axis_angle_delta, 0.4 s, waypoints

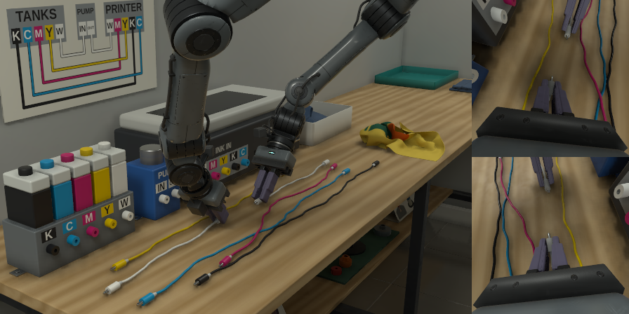R 445 -68 18, 0 64 -77, 100 0 0, 12. L 457 90 18, 5 -64 -77, -100 -8 0, 12. Base. Camera -313 1140 570, 54 -79 -30, -82 -57 0

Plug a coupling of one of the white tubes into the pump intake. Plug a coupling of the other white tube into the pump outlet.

right position: 0.0 0.0 0.0; rotation: -0.28 0.95 0.15 0.1; gripper: 0.0
left position: 0.2 1.7 5.9; rotation: 0.01 -0.02 1.00 7.2; gripper: 0.0
base: 0.0 0.0 0.0
